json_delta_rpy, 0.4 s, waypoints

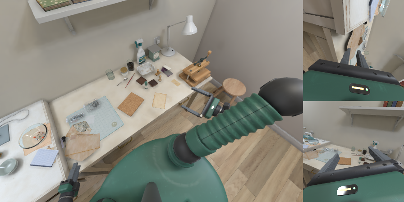R 240 -419 1098, 95 32 -7, 32 -88 34, 110. L 376 325 823, 84 -36 -42, 39 -16 91, 24. Base. Camera 86 -41 1641, 41 -31 -86, -60 -80 0

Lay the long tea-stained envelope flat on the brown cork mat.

{"right": {"position": {"x": 0.1, "y": 0.2, "z": 0.0}}, "left": {"position": {"x": 14.7, "y": -2.6, "z": -35.7}}}
